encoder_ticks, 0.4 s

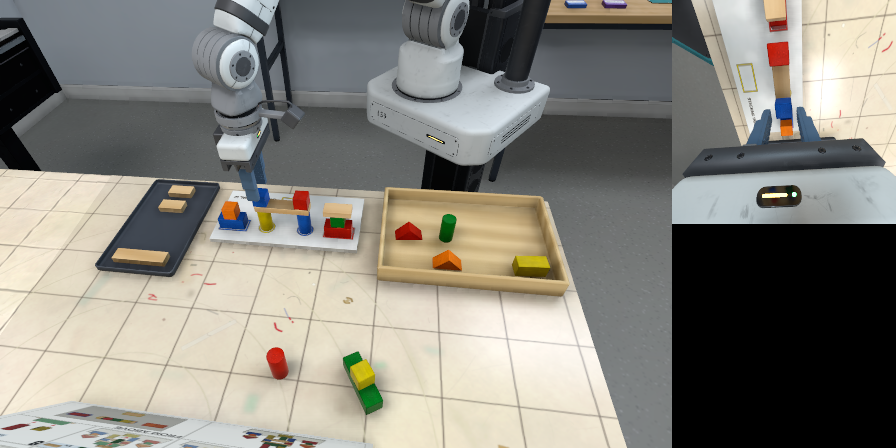R joints -2 31 106 0 43 55, 576 20 115, 0 0 -100, 79 61 0, 36. Torso joints 438. Base. Camera 847 526 566, -47 -53 -71, -72 70 -4
2023,2397,3256,2046,2540,2672,36,438,0,0,2048

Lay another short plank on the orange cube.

2100,2421,3172,2046,2601,2595,36,437,0,0,2048
